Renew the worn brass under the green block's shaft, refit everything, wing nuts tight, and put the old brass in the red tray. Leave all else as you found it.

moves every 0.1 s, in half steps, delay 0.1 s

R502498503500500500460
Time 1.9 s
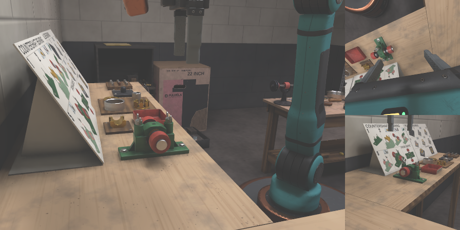C518 R508513382500600500516500401110

R500506512500500500460
R493522525500500500460
R485542543500500500462
R478560558
R472578576
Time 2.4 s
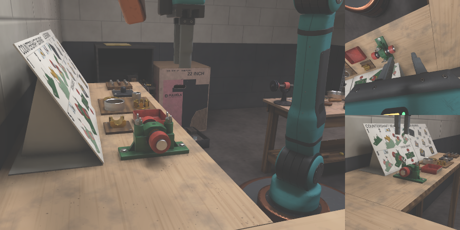C518 R506517387500600500516500401046

R467594588
R467604588
R472606580
R479596560
R487584542
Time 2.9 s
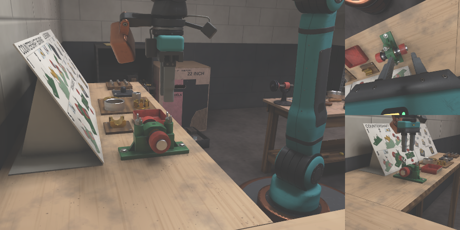C518 R500536402501600500516500401046

R492564523
R497546511
R500530504
R501518502
R501510502
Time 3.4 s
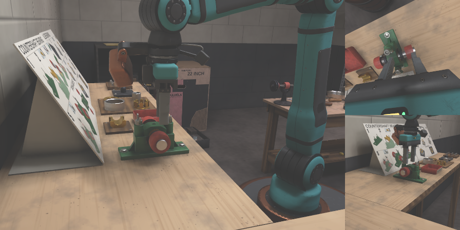C518 R498550407500600500516500401046

R501502502
hold
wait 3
R504496502
hold
hold
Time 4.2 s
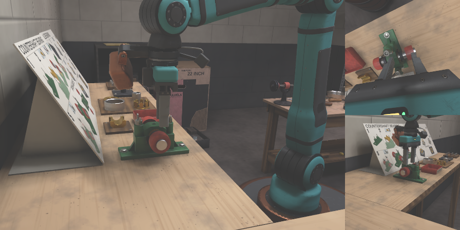C518 R498552407500600500516500401046

R502496503
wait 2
R505498502
R525496495498498501500
R544496493498496501500
R559494503498494501500
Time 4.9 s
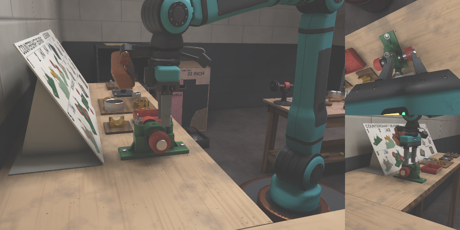C518 R499552407500600500516500401046

R557496523500494500500
R538496543500494500500
R511496551500494500500
R479498544500494500500
R458498531502494499500
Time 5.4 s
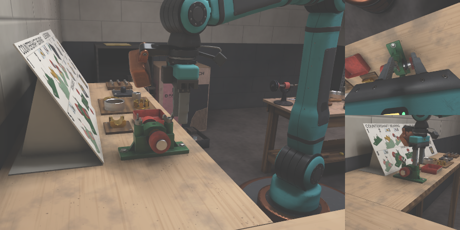C518 R507551413499600499521500402046

R446498505502494499500
R448496481500494500500
R468496460500494500500
R494496453500494500500
R526496460500494500500
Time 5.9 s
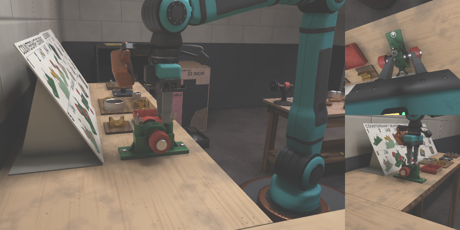C518 R498551411500600500526500403047

R550496474498494501500
R562496499498494501500
R559496524498494501500
R538498543500494500500
R511498551500494500500
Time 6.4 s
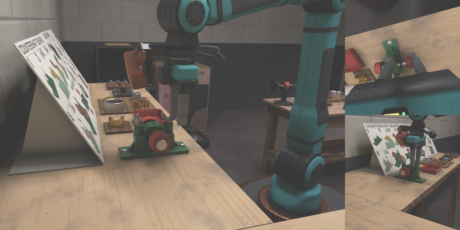C518 R506551408500600500530500405046

R479498544500494500500
R458498531500494500500
R446496503500494500500
R448498481500494500500
R467498459500494500500
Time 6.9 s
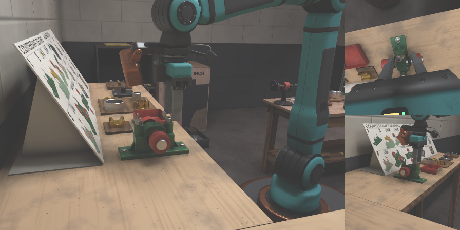C518 R502551415500600500535500406046

R493496451500494500500
R526496460500494500500
R548496475498494501500
R561496502498494501500
R559496527498494501500
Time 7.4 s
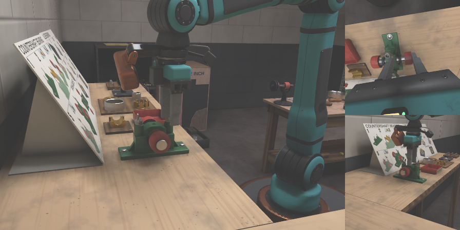C518 R503551407500600500539500408047

R539496545500494500500
R514496554500494500500
R481498543500494500500
R458498531500494500500
R446498503502494499500
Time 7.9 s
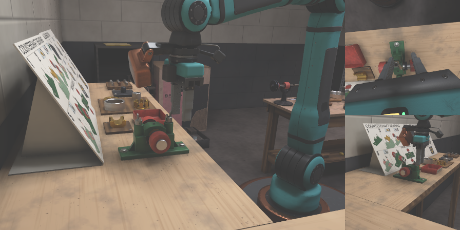C518 R507551415499600499544500410046

R449498478502494499500
R467498459500494500500
R493496451500494500500
R526496460498494501500
R546496476501494502500
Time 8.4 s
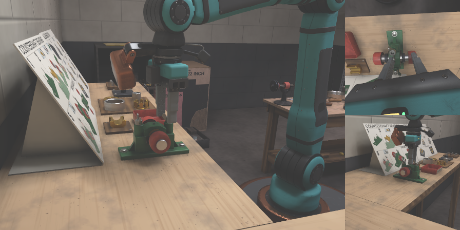C518 R500551409500600500547500412047

R559496503498494501500
R557496528500494500500
R538496547499494498500
R514496554500494500500
R482498545500494500500
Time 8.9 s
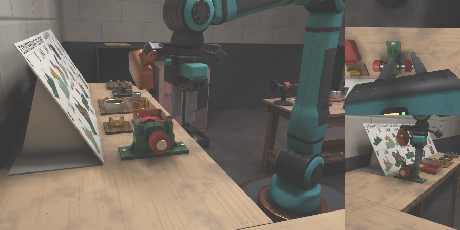C518 R510550412500600500552500414046

R458498528500494500500
R447498500500494500500
R448498477500494500500
R469498458500494500500
R490498458500494500500
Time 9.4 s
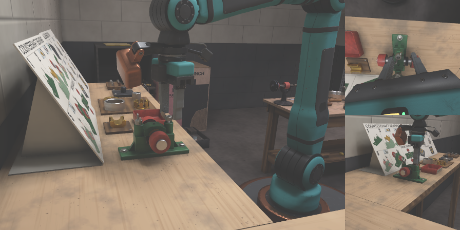C518 R501550414500600500556500417046

R507500501
R510502550
R507508561
R503512542
R500512512
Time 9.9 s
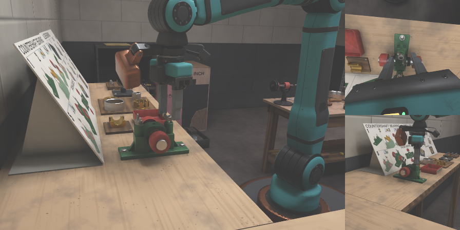C518 R501551417500600500557499418046

R501506502
R503500501
hold
hold
R501498502500500500460
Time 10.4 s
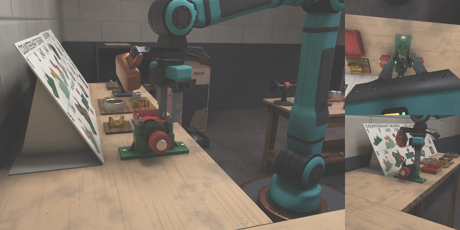C518 R501553418500600500557500418046

R501498502500500500460
R501498502500500500462
R501498502
R501498502501492502500
R501498502501456502500
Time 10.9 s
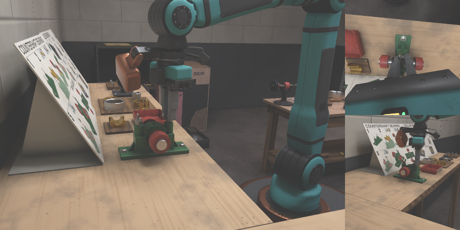C518 R501553418500600500557500418016

R501498502499416503500
R501498502500384500500
R501498502500372500500
R501498502500370500500
R501498502500370500500
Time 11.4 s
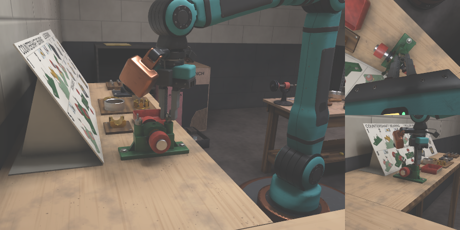C518 R501553418500600500596500473016

R501498502500372500500
R501496502500378500500
R501494502500414500500
R501492502500454500500
R503492501
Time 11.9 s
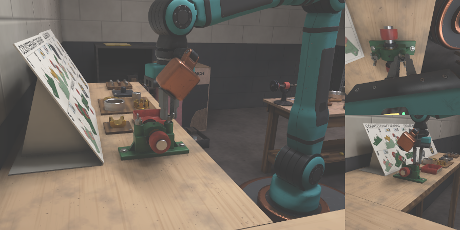C518 R501553418500600500584500554016

hold
hold
hold
R501488502
R502476499
R510462485500506500500
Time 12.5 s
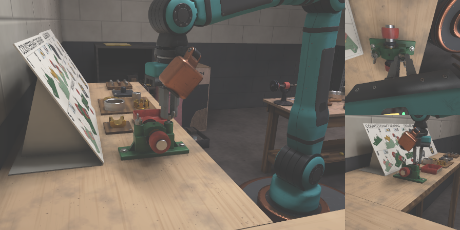C518 R501551418500600500583500556016

R521460465500512500500
R540478433500520500500
R554506409500524500500
R561542397498526501500
R559570398497526499500
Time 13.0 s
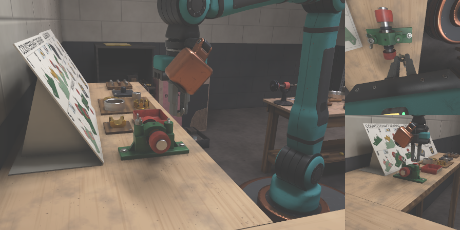C518 R508548406500600501589500546016

R551590416497526499500
R538598437497526499500
R524590461497524499500
R512576481498520501500
R508554493
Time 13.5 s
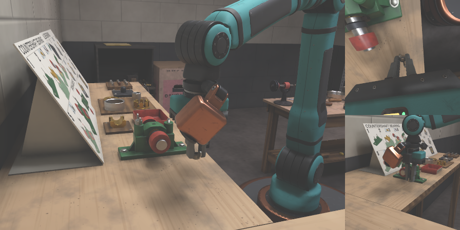C518 R516565391500600500595500530016

R504538500500506500500
R501522502
R501510502500500500520
R501502502
hold
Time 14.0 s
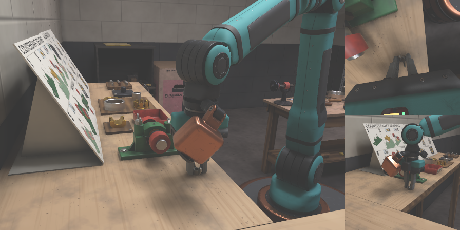C518 R517574390500600500597500525020

R501498502
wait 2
R501488502
R501476502
R501464502
R502454503500502500500
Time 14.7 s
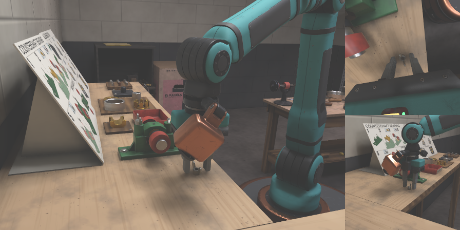C518 R517572390500600500597500525036

R497442506500506500500
R491428512500512500510
R473414525500518500500
R453404538498522501500
R429408557500524500500
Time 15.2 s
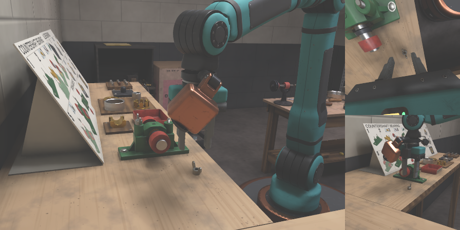C518 R514558392500600500598500518046

R411418571500526500500
R398438580500528500500
R392454586500528500500
R394478585500528500500
R402498578503524501500
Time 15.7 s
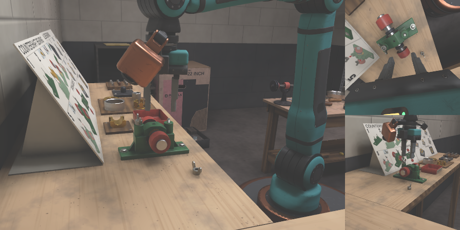C518 R494543407500600499600500498046

R424518561501522502500
R447534544501518502500
R473538525
R489534513
R499524503
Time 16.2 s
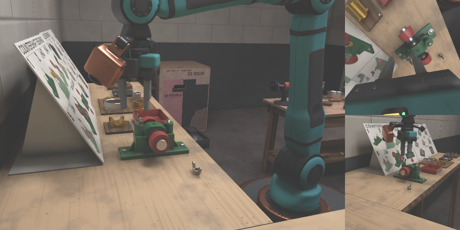C518 R480548418500600499599500484046

R501516502
hold
R501502502
hold
hold
R484498509500504500500
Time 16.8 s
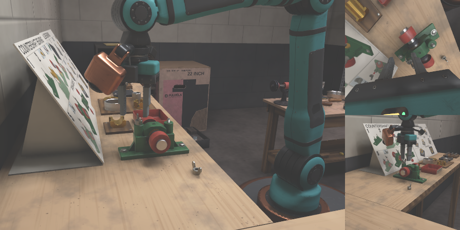C518 R480552418500600500599500484046

R467498512500508500500
R453498499500512500500
R457498476500512500500
R473496456500512500500
R495496446500510500500
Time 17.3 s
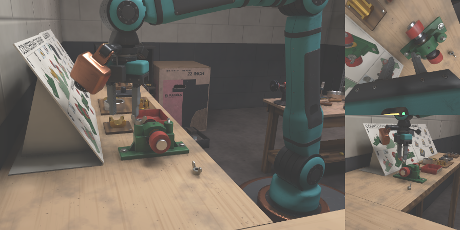C518 R473552416500600500598500478046

R522496453500510500500
R542496472500510500500
R550496504498512501500
R551496529498512501500
R534496552498512501500
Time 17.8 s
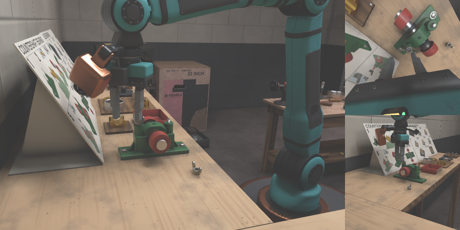C518 R478551410500600500596500470045

R513496564500512500500
R485498555500512500500
R464498534500510500500
R454498503500510500500
R453498478500510500500
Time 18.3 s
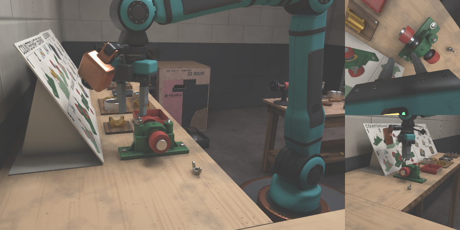C518 R479551419500600499593500463046

R471496457500512500500
R493496447500512500500
R522496453501512502500
R543496474501510502500
R553496504498510501500
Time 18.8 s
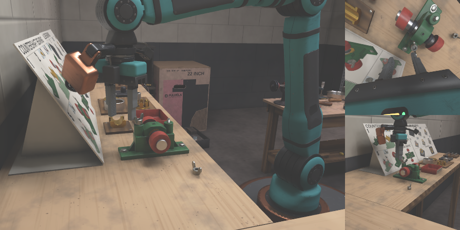C518 R474551411500600500589500455045

R552496530498510501500
R537496553497512499500
R515496563500512500500
R486498552501512497500
R463498532502510499500
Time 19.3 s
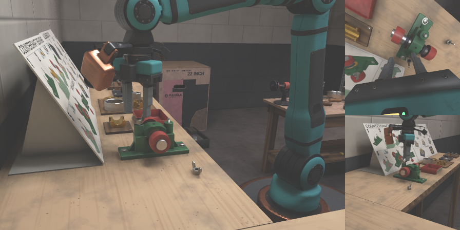C518 R482551417500600499586500448046

R452498500500510500500
R452498476500510500500
R471496457500512500500
R494496448500512500500
R522496458501512502500
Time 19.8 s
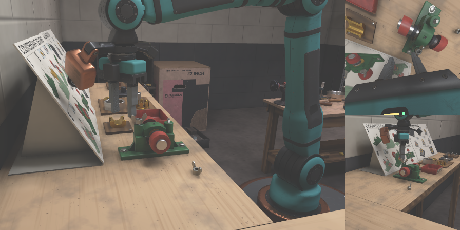C518 R474551417501600500581499442046

R544496475499510503500
R556496505498510501500
R556496530498510501500
R538496552499512498500
R516496560500512500500
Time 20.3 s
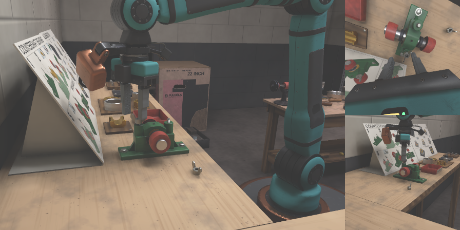C518 R482551415499600500576500435046

R484498548499512498500
R461498529500510500500
R450498501500510500500
R450498477502510499500
R471496457500510500500
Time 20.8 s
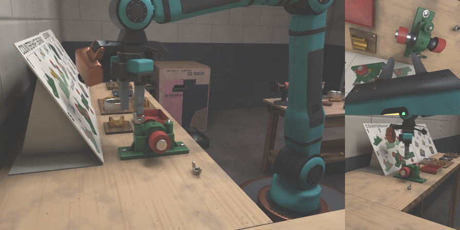C518 R477551421500600499570499429046

R494496448500512500500
R525496458501512502500
R547496478501512502500
R558496504498510501500
R556496530498510501500
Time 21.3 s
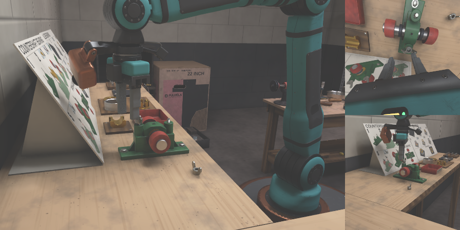C518 R477551413500600500564500424045

R539496549499510498500
R519498549499510498500
R500500504
R495506455500504500500
R497510442
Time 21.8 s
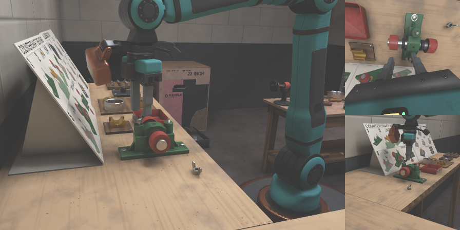C518 R484550419500600499558499419046

R500514463
R502510492
hold
hold
hold
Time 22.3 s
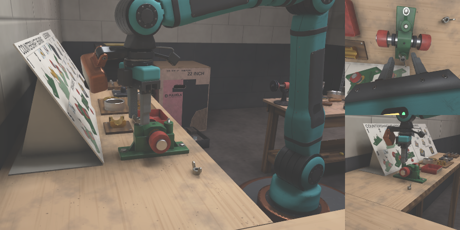C518 R483553412500600500558500419046

R503498501500500500460
R503498501500500500460
R501498502500500500469
hold
R501498502500492500500
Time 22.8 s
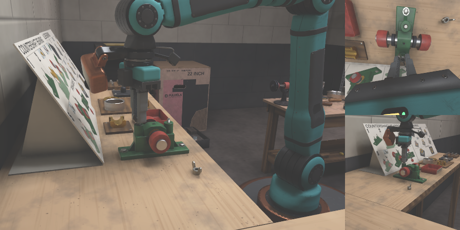C518 R484553412500600500558500419016

R501496502500458500500
R501496502500416500500
R501496502500384500500
R501496502500374500500
R501496502500372500500
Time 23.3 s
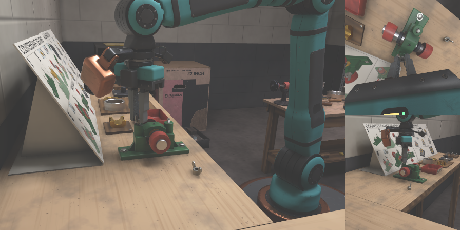C518 R484553412500600500589500455016

R501496502500372500500
R501496502498372501500
R503496501498378501500
R503494501500414500500
R501492502
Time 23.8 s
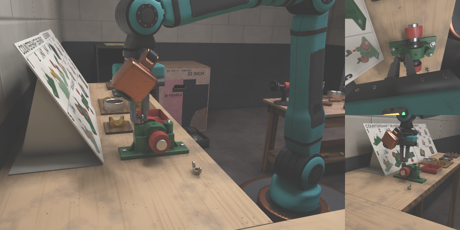C518 R483553412499600499589501546016

hold
R501494502499498498500
hold
hold
hold
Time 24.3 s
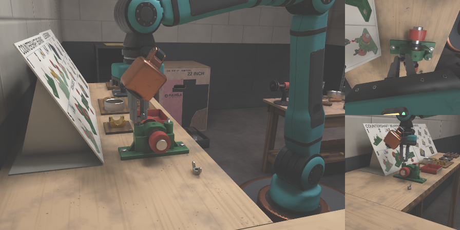C518 R483552412500600500583500556016

R503488501
R503474501
R506452494501498502500
R513436483500496500500
R533434456500494500500
R551446428500494500500
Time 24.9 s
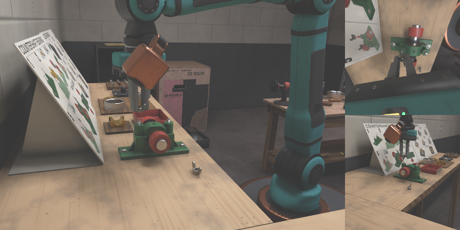C518 R485545410500600500582500557016

R566486405500492500500
R570526396500490500500
R562574407499490498500
R552604425497490499500
R536618450497492499500
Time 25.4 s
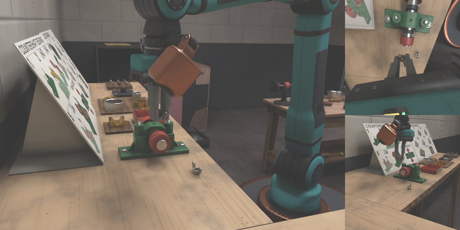C518 R498547391500600501579500562016

R523616468498492501500
R513598486498492501500
R506580494
R504556500
R503538501500498500500
